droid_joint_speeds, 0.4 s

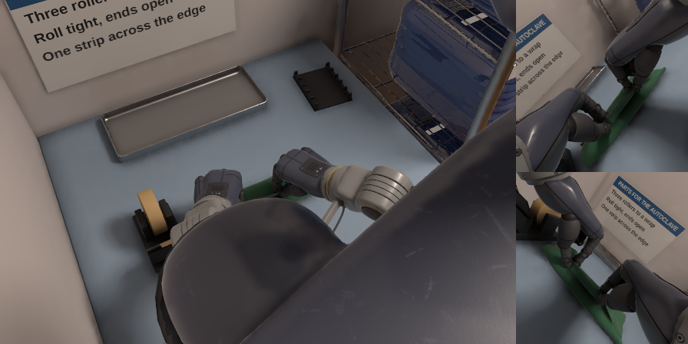R joints -15 -10 -17 103 -18 -33 18, 442 3 884, 39 15 -91, 85 33 42, 0, tips 10 43 125, 17 51 126, 6 46 63, -10 43 56, -22 42 51. L joints -17 -8 11 107 25 -50 -29, 450 94 884, 25 -14 -96, -84 47 -28, 0, tips 17 -42 125, 26 -50 126, 8 -49 126, -10 -43 56, -22 -42 51. Torso joints 660. Base. Camera -54 265 1643, 57 -25 -78, -44 -90 -3

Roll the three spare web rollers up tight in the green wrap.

[0.00, -0.01, -0.01, -0.01, -0.01, 0.01, 0.01, 1.00, 0.000, 0.000, 0.000, 0.000, 0.000, 0.000, 0.000, 0.000, 0.000, 0.000, 0.000, 0.000, 0.000, 0.000, 0.000, 0.00, -0.01, -0.01, -0.01, 0.00, 0.03, 0.00, 1.00, 0.000, 0.000, 0.000, 0.000, 0.000, 0.000, 0.000, 0.000, 0.000, 0.000, 0.000, 0.000, 0.000, 0.000, 0.000, 0.000, 0.000, 0.000, 0.000]
